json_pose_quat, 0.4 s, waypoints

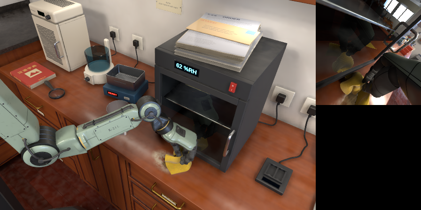R 633 78 59, 0 0 -100, 96 -29 0, 0, tips 19 44 149, 28 60 150, 5 59 151, -16 58 146. Camera 468 -492 805, 9 76 -65, 99 -12 0
{"arm": {"position": [0.633, 0.078, 0.059], "rotation": [0.000, 0.803, 0.596, 0.000], "gripper": 0.000, "thumb": [0.019, 0.044, 0.149], "index": [0.028, 0.060, 0.150], "middle": [0.005, 0.059, 0.151], "ring": [-0.016, 0.058, 0.146]}}

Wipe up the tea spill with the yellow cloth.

{"arm": {"position": [0.624, 0.089, 0.019], "rotation": [0.001, 0.801, 0.599, 0.001], "gripper": 0.001, "thumb": [0.021, 0.067, 0.141], "index": [0.026, 0.048, 0.145], "middle": [0.006, 0.052, 0.146]}}
